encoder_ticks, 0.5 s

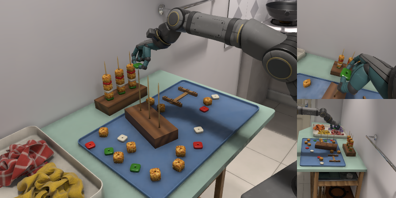R joints -43 30 -35 65 36 49 14, 594 261 211, 0 47 -88, 100 0 0, 14, tips 14 20 91, 14 56 92, 5 38 53. Torso joints 384. Base. Camera -141 634 578, 75 -42 -51, -51 -86 -5
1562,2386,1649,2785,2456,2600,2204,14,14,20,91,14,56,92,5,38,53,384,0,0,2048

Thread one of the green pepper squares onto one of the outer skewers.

1560,2382,1662,2837,2465,2554,2180,0,14,25,89,15,49,90,5,38,53,383,0,0,2048
